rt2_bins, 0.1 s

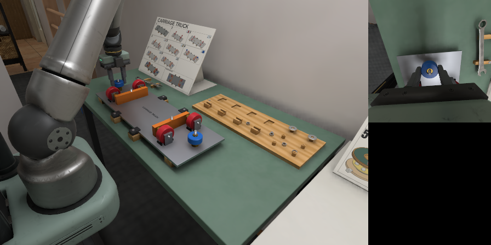R 371 411 39, 0 0 -100, 100 2 0, 42. Base. Camera 27 -465 423, 53 65 -55, 78 -62 1

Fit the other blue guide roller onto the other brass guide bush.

0 128 128 127 128 128 128 177 128 128 128
